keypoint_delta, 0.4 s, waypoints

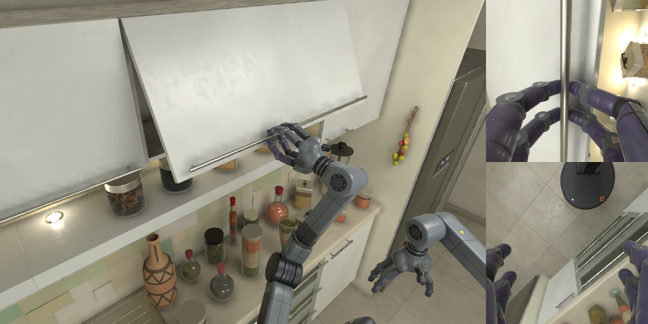R 545 919 660, 0 100 0, -100 0 8, 151, tips 22 -87 176, 22 87 176, -22 87 176, -22 -87 176. L 108 450 872, -65 -15 75, -10 99 11, 3, tips 22 10 174, 22 -12 176, -22 -13 176, -22 9 174. Camera 2303, 0 54 84, 100 -1 0

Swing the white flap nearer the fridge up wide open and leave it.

R500500500500500500500500500 L531514463499510503508460492t500514502i500489500m500489500r500515501
